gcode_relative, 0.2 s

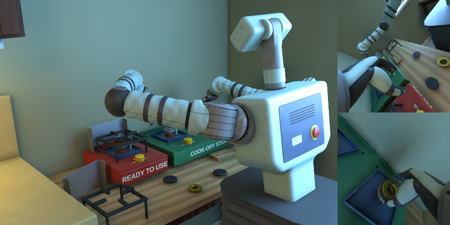R 708 -331 138, 2 1 -100, 100 0 2, 48, tips 13 13 104, 20 75 107, 5 73 105. L 516 111 253, -1 -3 -100, 13 99 -3, 50, tips 13 -8 104, 20 -71 105, 6 -71 106. Base. Camera -661 1021 724, 74 -61 -28, -64 -76 -4

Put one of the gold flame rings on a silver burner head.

T1 G91 G1 X-0.2 Y0.2 Z-2.5 A0.0 B0.0 C0.0 S33.1
T2 G91 G1 X0.0 Y0.0 Z0.0 A0.0 B0.0 C0.0 S50.1
